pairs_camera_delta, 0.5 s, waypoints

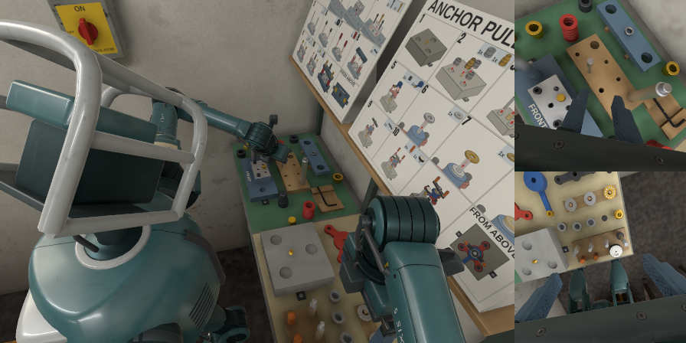R 167 209 472, 3 72 69, 16 68 -72, 110. L 75 -45 992, 33 25 91, 84 36 -41, 32. Base. Camera 1605, -3 -72 -69

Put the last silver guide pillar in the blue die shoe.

R: position x=+0 y=+0 z=+0 rotation rx=+0.0 ry=+0.0 rz=+0.0 | L: position x=+65 y=+42 z=-22 rotation rx=-0.2 ry=+0.1 rz=+0.1 | base forward=+0 left=+0 turn_left=+0.0
